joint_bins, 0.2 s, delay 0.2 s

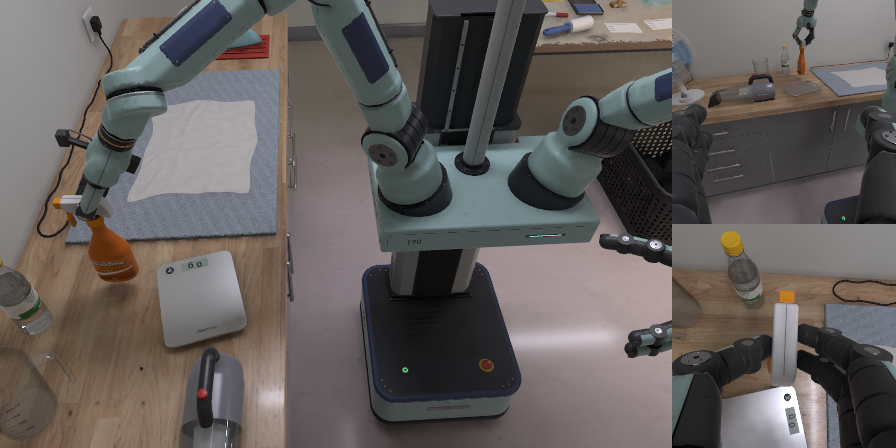R joints 122 -2 61 98 -49 46 128, 254 -828 260, -1 -55 -84, -100 2 0, 18, tips 0 -21 176, 15 20 178, -15 20 178. L joints 3 28 -2 98 24 101 -65, 542 52 316, -17 -96 -22, -98 17 2, 152, tips 0 92 177, 15 -91 178, -15 -91 178. Torso joints 541. Camera 978 -405 972, -67 4 -74, 6 100 0

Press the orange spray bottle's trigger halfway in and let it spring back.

103 116 98 128 158 135 76 6 128 128 128 128 128 128 128 128 128 111 125 131 136 141 106 141 255 128 128 128 128 128 128 128 128 128 128
